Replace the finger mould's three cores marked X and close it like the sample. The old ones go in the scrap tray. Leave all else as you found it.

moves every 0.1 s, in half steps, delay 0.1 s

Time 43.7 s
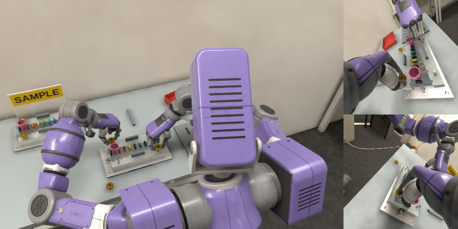C544 R495721429500600500407500463012t516527624i515563626m506544567r490541559e586696441 L452722436500600500425500434010t515471624i515436626m506456569r490460561e424702356

R555488471 L442486519m500500497r500499497
R576498460t500508498i501492498 L421498526
R572524462t500509498i501491498m500501499r500501499 L424524524t500490497m500500497r500499498
R550558474t500510498i501490498m500501498 L448558518
R526574485t501511497i502489497m500501498r500501498 L473574508
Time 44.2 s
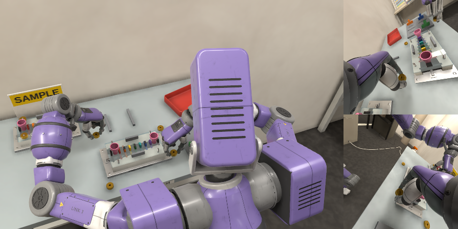C544 R510722421500600501407500463012t515527624i515563626m506544566r490542558e600697439 L436722441501600500425500433010t515472624i515436626m506456565r490458557e424698360

R509562495t501507499i501492498e522522486 L490562503m500499498r500499499
R502544499t501506499i501494498m500500501r499500500 L498544501
R500534500i501493498r500499501 L500534500
R500524500i501494498m500499502r500499502 L500524500
L500512500
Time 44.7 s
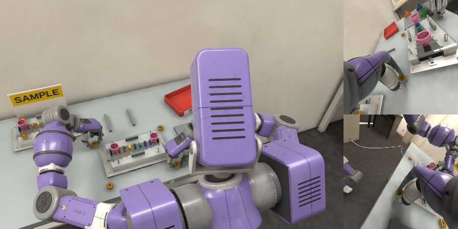C544 R512736420500600500407500463013t515526625i516563626m506545565r490542558e606703435 L433736442500600500425500433011t515472624i515436626m506455562r490457556e426704359

hold
hold
hold
R500502500t500503499i500497499 L500502500t501495499i501506499
Rt500499500i500499500 Lt500499500i500501500
Ri500501500 Lt500501500i500499500
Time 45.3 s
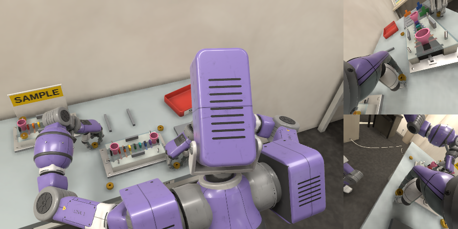C544 R512737420500600500407500463013t515526625i515563626m506544566r490542559e606704435 L434737442500600500425500433012t515472624i515436626m506455562r490457556e426704359

Rt500499500i500502500 Lt500502500i500498500
R500498500t500498500i500503500 L500498500t500502500i500498500
R500496500t500497500i500503500 L500496500t500502500i500497500
R500478500t500495500i500508500m500500502r500499503 L500482500t500505500i500493500m500501504r500501504
R501456502t500498500i500506500m500500505r500499505 L500464500t500504500m500501506r500501505
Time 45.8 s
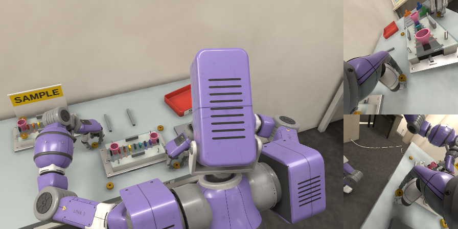C544 R512736420500600500407500463018t515523625i516567626m506544566r490542559e606703435 L434736442500600500425500433016t515475624i515432626m506455562r490457556e426704359

R503434505500502500500m500500505r500499505 L500438500m500500506r500501505
R504424511500506500500m500500505r500500504 L502420499i500499499m500500506r500501505e490462510
R505442518500518500500 L508418498500496500500m500500505r500501505
R506466519500532500500i499500500 L516432496500492500500m500501505
R508484523500540500500m500500501 L523454496500482500500
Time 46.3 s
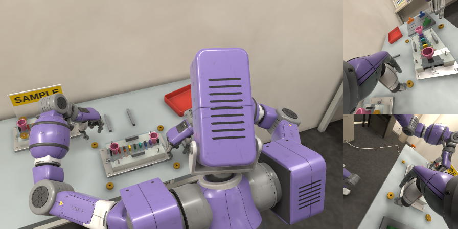C544 R513721423500600500404500471022t515521625i516572626m506544573r490541565e605697438 L435719442500600500427500432022t514479624i515427625m506456572r490460565e424698360

R510488526500540500500 L527476494500474500500r500500501
R511492528500540500500 L532492491499468498500
R511492528500540500500 L536498491499466498500
R509492529500540500500 L538498490500466500500
R509492529500540500500 L538498490500466500500
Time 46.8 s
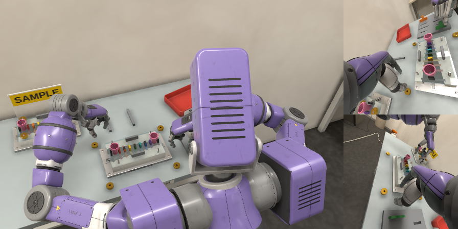C544 R516718429500600500400500507022t515521625i515573626m506543574r490541566e610694437 L442714440500600500446500416022t514479624i515427625m506457574r490460566e422697356

R509492529500538500500 L538498490502466499500
R511492528500538500500 L539498492502466499500
R511492528500540500500e505488502 L539498492499468498500
R511492528500540500500 L538498490499466498500
R510492531502540499500 L538498490500466500500
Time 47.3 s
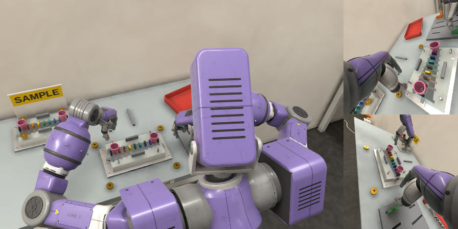C544 R519716437500600500409500541022t515521625i515573626m506543574r490541566e612692436 L452714438500600500473500404022t514479624i515427625m506457574r490460566e422699353

R510492531502540499500 L539498492500466500500
R509492529500540500500 L539498492500466500500
R511492528500540500500 L538498490500466500500
R511492528500538500500 L538498490500466500500
R509494529502538499500 L539498492500466500500
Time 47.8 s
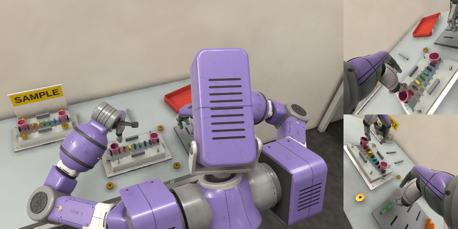C544 R521714445500600500429500571022t515521625i515573626m506543574r490541566e610691437 L462713435500600501504501400022t514479624i515427625m506457574r490460566e423700356

R509494529502540499500 L539498492500466500500e517500539
R509492529500540500500 L539498492500466500500e519496542
R511492528500538500500 L536498491498470501500e516488541
R509494525500532500500 L530500492497474499500e512484534
R506496515502520499500 L519500496500484500500e508486523
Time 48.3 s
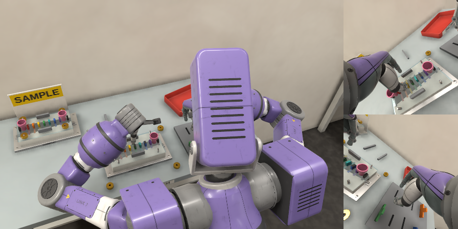C544 R524712452499600500457500590022t515521625i515573626m506543574r490541566e606690439 L472713433500600500532500405022t514479624i515427625m506457574r490460566e428700366

R501498506502508499500 L506500499500494500500e502494508
L502500499
hold
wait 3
Lt501501501i500499501m500500501
Lt500508502i501490502m499499512
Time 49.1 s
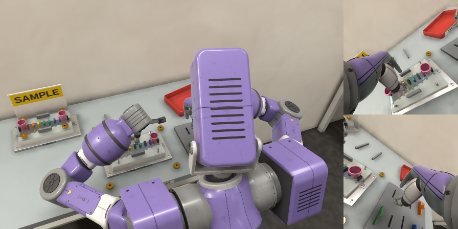C544 R524712453500600501463499593022t515521625i515573626m506543574r490541566e605690440 L474713433500600500537500407022t514479624i515427625m506457574r490460566e429698369

Lt500519502i502483502m498490532
Lt500527499i505477500m498464546
Lt501525497i504478497m498442537
Li506485497m502450517
Lm502470502
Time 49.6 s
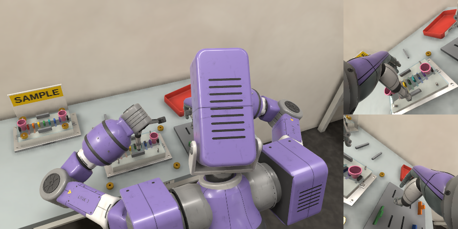C544 R524712453500600501463499593022t515521625i515573626m506543574r490541566e605690440 L474713433500600500537500407088t515509624i520399625m504412626r490460566e429698369

hold
Li501500500
L500506500e495496496
L500520500e490492490
L500534500e489496485
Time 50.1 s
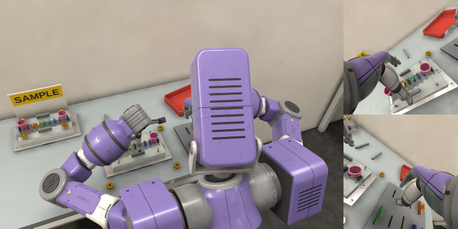C544 R524712453500600500463499593022t515521625i515573626m506543574r490541566e605690440 L474714433500600500537500407096t516513623i524394624m506393625r490460566e428698369

L500542500e495508482
L503544501e498516485
L503540501
L500528500
hold
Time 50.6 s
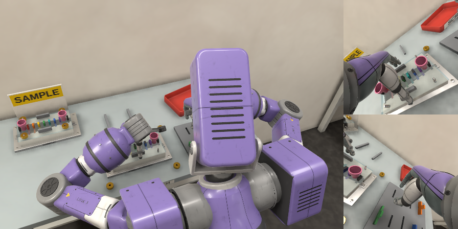C544 R524712453500600500463499593022t515521625i515573626m506543574r490541566e605690440 L474724433500600500537500407096t516513623i524394624m506393625r490460566e427700365

L500504500
L500500500
hold
hold
Rt500502500i500497500 L500500500t499495501i500507501m500505500
Rt500507499i501492499
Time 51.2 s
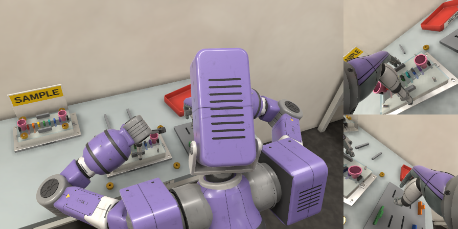C544 R524712453500600501463499593022t515521625i515573626m506543574r490541566e605690440 L474725433500600500537500407096t516512623i524395624m506393625r490460566e427701364

Rt500503500i500497500 Lt500494501i500507500m501505500
Rt500505499i500494499 Lt500493501i500505500m501505500
Rt501512497i501488497m500500498r500500498 Lt500494500i500501500m500505500
Rt500502500i500497500m500500501r500500501 Lt500495500i500499500m500505500
Rt500497501i500504501 Lt500501500m500505500
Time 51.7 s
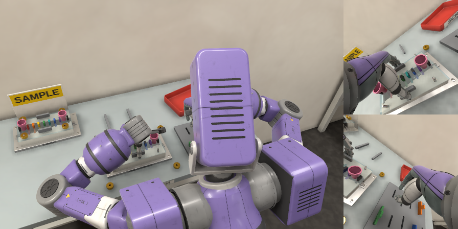C544 R524712453500600501463499593005t516532623i516560624m506543573r490541565e605690440 L474725433500600500537500407086t515503624i524402625m506402625r490460566e427701364

Lt500495501i500505501m500502500
Lt500485501i500509501m500506500r500500498
Lt501475501i500513501m500510500r500500497
Lt501474500i499513501m500512500
Lt501474500i499514501m500513500r500500497
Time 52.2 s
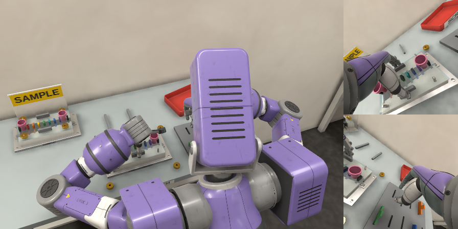C544 R524712453500600501463499593014t515527624i516567625m506544575r490541566e605690440 L474725433500600500537500407083t515501624i524404625m507403625r490460564e427701364

L500492500r500500497
L500480500
L500470500r500500497
L500464500
L491466496
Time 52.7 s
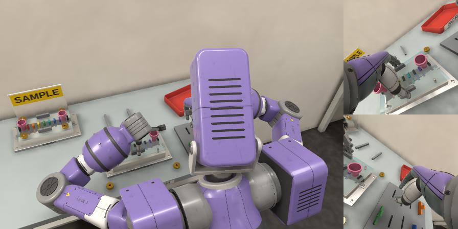C544 R524712453500600501463499593014t515527624i516567625m506544575r490541566e605690440 L474721433500600500537500407082t515501625i524404625m507404625r490459559e427699365

L475470491r500499498
L447480479
L422490468
R490500494 L404498460r500499499
R473502488 L396500458
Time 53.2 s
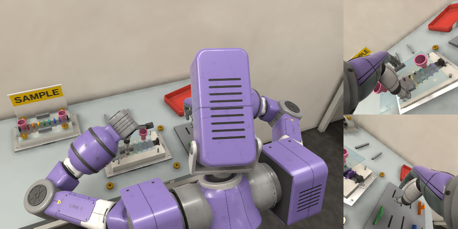C544 R524712453500600500463499593014t515527624i516567625m506544575r490541566e605690440 L461716428500600500537500407082t515501625i524404625m507404625r490458557e422696357

R450504480499502498500e444494515 L397500459e469462387
R426506470e425472522 L394498459
R413504464500504500500e413456521 L397498459
R405506462e403450515 L394498459
R406506463e403460506 L399498458
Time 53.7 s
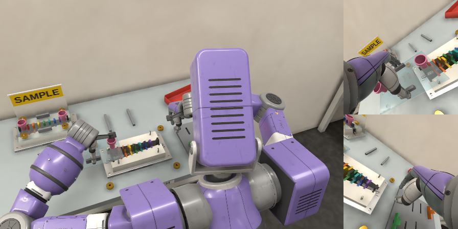C544 R508713446500600500465500594014t515527624i516567625m506544575r490541566e589685444 L434716417500600500537500407082t515501625i524404625m507404625r490458556e415686329

R408506462500502500500e402464498 L399496458
R413510464e408468492 L405504462
R420514467501502502500e417478487 L414514466
R442526478e443486488 L442532475
R468538488499502503500e471494493 L473550488
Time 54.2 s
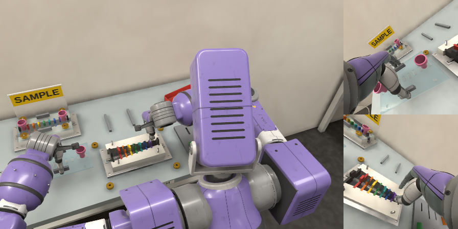C544 R485716437501600500466500594014t515527624i516567625m506544575r490541566e565676443 L410718407500600500537500407082t515501625i524404625m507404625r490458556e417675311

R489544497 L495558498
R497542499 L501556502
R500530500500500500500 L500536500
L502518499
hold
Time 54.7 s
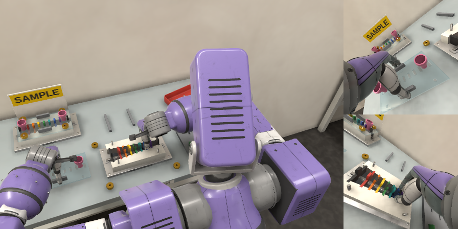C544 R483726437500600500467500594014t515527624i516567625m506544575r490541566e561678442 L409730407500600500537500407082t515501625i524404625m507404625r490458556e417675309

R500500500
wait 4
Rt500506500i500495500 L500498500
hold
R501500502i500495500
Rt499504500i500495500 Lt502475500m499513499r500499499
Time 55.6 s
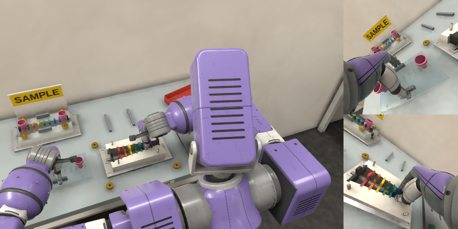C544 R483726437500600500467500594008t515531624i516563626m506544575r490541566e561679442 L409730407500600500537500407082t515501625i524404625m507404625r490458556e417675309

Rt499504500i500495500
Rt500501500i500498500
Rt501505498i501495498m500500499r500500499
Rt501509497i501491497m500500497r500500497
Rt501512496i502489496
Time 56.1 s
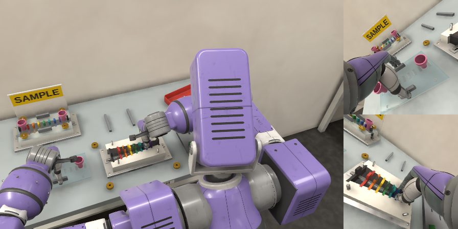C544 R483726437500600500467500594005t515532625i516560626m506544575r490541566e561679442 L409730407500600500537500407082t516501625i523404625m506404625r490457556e417675309

Rm500500497r500500497
R500492500i502489496m500500497r500500497
R500476500m500500497
R500458500t501511497m500500497r500500497
R500448500
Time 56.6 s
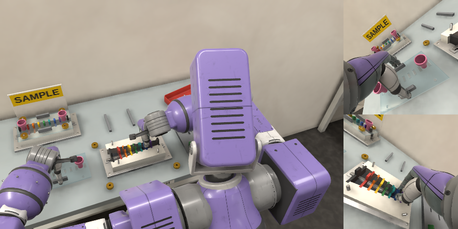C544 R483724437500600500467500594004t515533624i516559625m507544570r490541561e561678442 L409730407500600500537500407082t516501625i523404625m506404625r490457556e417675309

R508440509498500501500m500500497r500501497e511464503
R517434527498498505500e534466508 Lt500475500m500512500
R534444552497498511500m500500497r500501497e564478512
R548472577493498516500e590504514
R558494591492498518500m500500497r500501498e609520510
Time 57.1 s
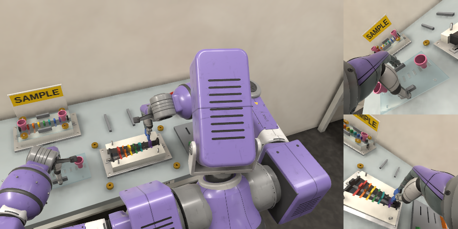C544 R486709442496600499466500594004t515533624i516559625m507544566r490542557e568671444 L409730407500600500537500407082t516501625i524404625m506404625r490457556e417675309

R561502596493498520500e609528503
R562500598494498522500e603526495
R561502596493498520500e593524489
R562502598491498521500e583522485
R560502595491498521500e571520483
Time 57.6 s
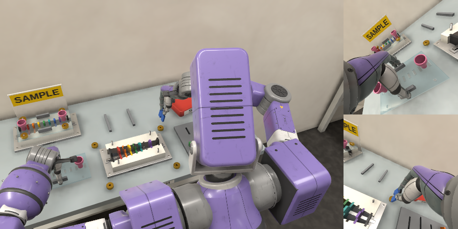C544 R501708467479597491464501593004t515533624i516559625m507544563r490543556e594676444 L409730407500600500537500407082t515501625i524404625m506404625r490457556e417675309

R562504598494500522500e559522483
R561506596494500522500e547518485
R555524586494498517500
R547552575
R533568555500500504500
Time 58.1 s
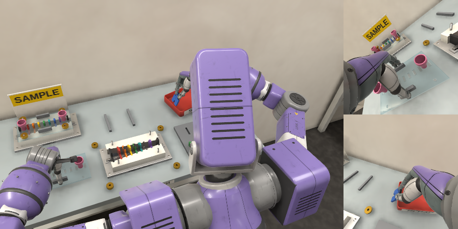C544 R515710490463591484463501593004t515533624i516559625m507544563r490543556e608681440 L409730407500600500537500407082t515501625i524404625m506404625r490457556e417675309

R521570534
R512560516
R503550505
R500534500 Lt499475500
R500516500
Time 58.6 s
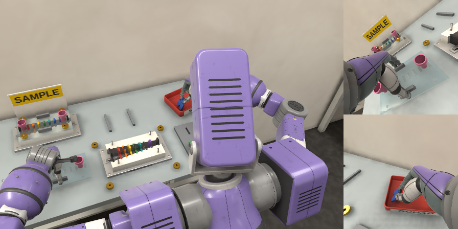C544 R520726499461591484462500593004t515533624i516559625m507544563r490543556e609689439 L409730407500600500537500407082t515501625i524404625m506404625r490457556e417675309

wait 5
Lt502475500
hold
hold
Rt501506499i501495499
R500502500t500499500i500499500
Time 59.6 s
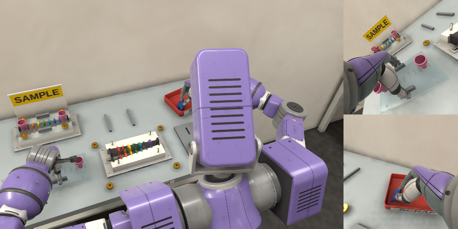C544 R520728499461591484463500593004t515533624i516559625m507544563r490543556e609690438 L409730407500600500537500407082t515501624i524404625m506404625r490457556e417675309

Ri500501500
R500500500t500498500i500501500
Rt500498500i500502500
R500494500t500498500i499503500
R502482499t500495500i499506500m500501503r500499504
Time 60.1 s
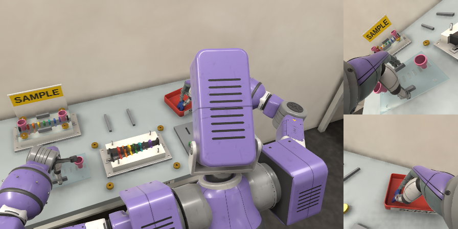C544 R520728499461591484463500593008t515530625i516562626m507544563r490543556e609690438 L409730407500600500537500407082t515501624i524404625m506404625r490457556e417675309

R505464497i499506500m500499504r500498506e507478501
R521450484502500495500m500499508r500498508
R539444467504500491500m500500505
R554462445506502485500m499501504r500500504
R562484431506502483500m499500502r500500502
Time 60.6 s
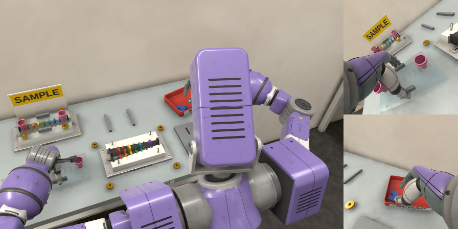C544 R526718495465593486463499593015t515526625i515568626m507543570r490540564e613685437 L409730407500600500537500407082t515501624i524404625m506404625r490457556e417675309

R566498422507500480500m500500502
R570500420506500478500m500500502r500500501
R569500418506500478500m500500502
R569500418504500479500m500500502e560478455
R567500419505500481500e556478453
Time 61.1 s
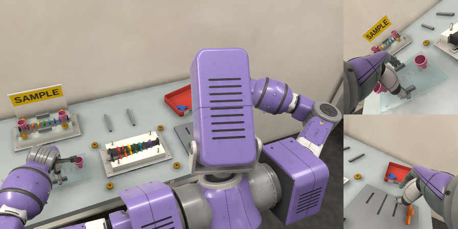C544 R543717475481598493464499593016t515526625i515569626m506543573r490540566e630681428 L409730407500600500537500407082t515501624i524404625m506404625r490457556e417675309

R568500421507500480500e550480451
R568502421506500478500
R562504426506502478500 Lt503475500
R544514448503502485500
R525522470
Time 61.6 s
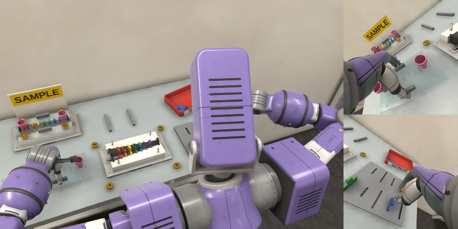C544 R560717456498600500465499594016t515525625i515568626m506543574r490540566e643676415 L409730407500600500537500407082t516501625i524404625m506404625r490457556e417675309

R511518487
hold
R500500500 Lt500475500i499514501
hold
hold
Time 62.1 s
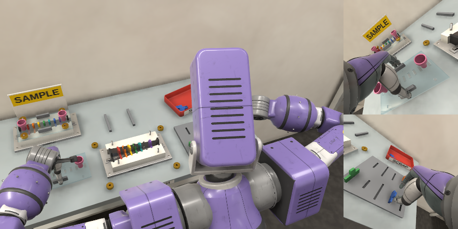C544 R563720453500600500465500594016t515526625i515568626m506543574r490540566e645676412 L409730407500600500537500407082t516501625i523404625m506404625r490457556e417675309

hold
hold
R500516500
R498530501500502500500
R498538501
R497534499502502499500 Lt499475500
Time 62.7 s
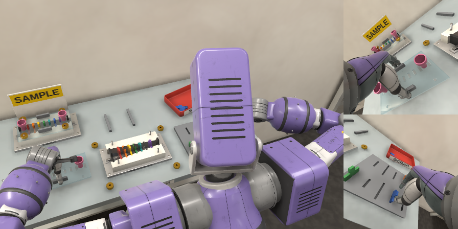C544 R562724453500600500466500594016t515526625i515569626m506543574r490540566e645677412 L409730407500600500537500407082t516501625i523404625m506404625r490457556e417675309

R499522498502502499500
hold
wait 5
Rt500506500i500494500
R501500502
Ri501493500
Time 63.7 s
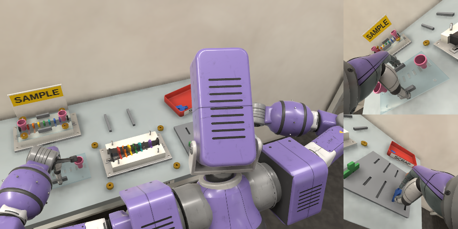C544 R562728453500600500467500594014t515527625i515567626m506543574r490540566e645678413 L409730407500600500537500407082t515501624i523404625m506404625r490457556e417675309

Rt500505500i501493500
Rt500505500i501494500
Rt500501500i500497500
Rt501505498i501494498r500500499
Rt501509497i502490496m500500497r500500497
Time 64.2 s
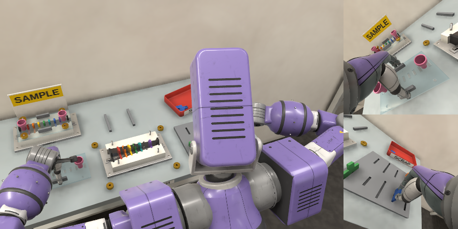C544 R562728453500600500467500594005t515532625i516560627m506543574r490540566e645678413 L409730407500600500537500407082t515501624i523404625m506404625r490457556e417675309

Rt501512496i502488495
Rm500500497r500500497
R500494500t501513496m500500497r500500497
R502484499m500500497
R502468499t501512497m500500497r500500497
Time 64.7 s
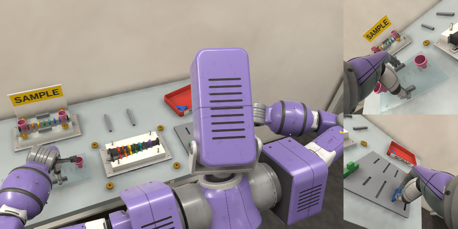C544 R562727453500600500467500594004t515533624i516559625m506544570r490541562e645678413 L409730407500600500537500407082t515501624i523404625m506404625r490457556e417675309

R500454500
R495438498m500500497r500501497
R485418497
R461426492e462484547
R428456486t501512496m500500497r500501498e435490573
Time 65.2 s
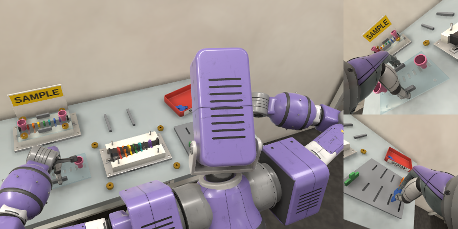C544 R561714453500600500467500594004t515533624i516559625m507544566r490541558e644676415 L409730407500600500537500407082t515501624i523404625m506404625r490457556e417675309

R401486480 Lt502475500
R392498478
R392500478m500501499r500501499
R392500478
R392500478e378494552
